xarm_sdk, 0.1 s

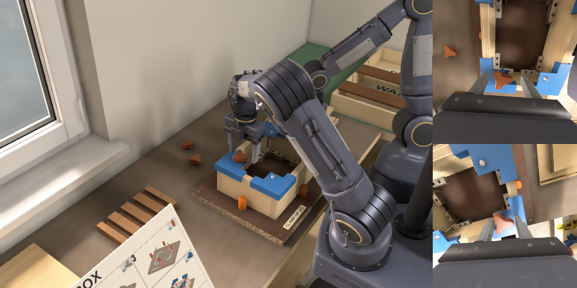R 340 -99 138, -1 0 -100, -21 -98 0, 46. L 448 83 148, 0 -2 -100, -100 2 0, 70. Base. Camera -67 907 908, 48 -64 -60, -80 -60 1
right.set_servo_cartesian([339.7, -99.1, 137.9, -180.0, 0.3, -11.9])
right.set_gripper_position(355)
left.set_servo_cartesian([447.6, 83.4, 147.6, -180.0, -1.1, -91.2])
left.set_gripper_position(540)
base.move(0.0, 0.0, 0.0)

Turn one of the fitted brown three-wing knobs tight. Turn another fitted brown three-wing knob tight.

right.set_servo_cartesian([339.4, -99.1, 138.7, -179.9, 0.2, -11.8])
right.set_gripper_position(184)
left.set_servo_cartesian([446.2, 85.8, 177.7, -180.3, -1.0, -83.5])
base.move(-0.1, 0.0, 0.0)
